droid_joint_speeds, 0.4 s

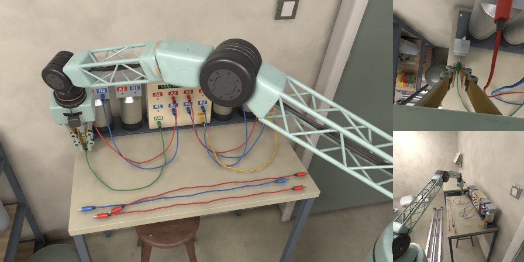R joints 32 62 45 -12 66 63, 931 -633 56, 0 -22 -98, -100 1 0, 12. Torso joints 15. Base. Camera 772 299 847, -20 -75 -63, -97 22 4

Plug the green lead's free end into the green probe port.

[0.00, 0.01, -0.03, -0.01, 0.01, 0.00, 1.00, 0.000, 0.000, 0.000, 0.000]
